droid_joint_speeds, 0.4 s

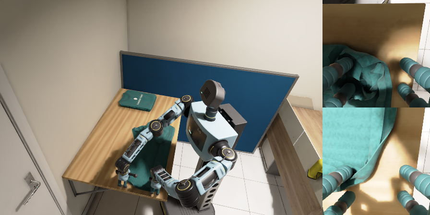R joints 71 -12 -111 20 96 -72 -25, 554 -41 29, -6 -10 -99, 49 86 -11, 56, tips 18 -36 131, 19 36 131, -19 35 131, -19 -35 131. L joints 86 25 -125 104 -100 50 143, 368 66 27, -5 -10 -99, 49 86 -11, 55, tips 19 36 131, 19 -36 131, -19 -36 131, -19 36 131. Torso joints 752. Base. Camera 648 689 1259, -30 -72 -62, -94 32 8

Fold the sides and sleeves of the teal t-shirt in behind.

[0.18, 0.30, 0.02, 0.61, -0.03, 0.05, 0.27, 0.50, 0.000, 0.000, 0.000, 0.000, 0.000, 0.000, 0.000, 0.000, 0.000, 0.000, 0.000, 0.000, 0.09, -0.01, 0.03, 0.10, -0.02, 0.14, 0.10, 0.51, 0.000, 0.000, 0.000, 0.000, 0.000, 0.000, 0.000, 0.000, 0.000, 0.000, 0.000, 0.000, 0.000, 0.000, 0.000, 0.000]
